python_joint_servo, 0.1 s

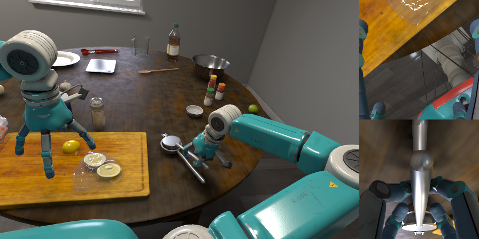R joints 76 104 -78 118 -79 61 141, 412 -434 980, 26 13 -96, 32 92 21, 27, tips 0 -13 123, 14 0 123, 0 27 123, -27 0 123. L joints 112 21 -62 85 -71 102 3, 351 -52 1130, 0 0 -100, 0 -100 0, 126, tips 0 73 123, 73 0 123, 0 -73 123, -73 0 123. Torso joints 420. Camera -46 -190 1487, 77 -28 -57, -25 -96 13
right.servo_j([1.330, 1.821, -1.365, 2.060, -1.373, 1.068, 2.453])
right.gripper.move(0.027)
right.move_thumb(0.000, -0.013, 0.123)
right.move_index(0.014, 0.000, 0.123)
right.move_middle(0.000, 0.027, 0.123)
right.move_ring(-0.027, 0.000, 0.123)
left.servo_j([1.950, 0.359, -1.080, 1.491, -1.232, 1.778, 0.047])
left.gripper.move(0.126)
left.move_thumb(0.000, 0.073, 0.123)
left.move_index(0.073, 0.000, 0.123)
left.move_middle(0.000, -0.073, 0.123)
left.move_ring(-0.073, 0.000, 0.123)
torso.move(0.420)

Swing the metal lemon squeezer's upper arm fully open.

right.servo_j([1.357, 1.807, -1.341, 2.031, -1.343, 1.131, 2.438])
right.move_thumb(0.000, -0.013, 0.124)
right.move_index(0.007, 0.000, 0.121)
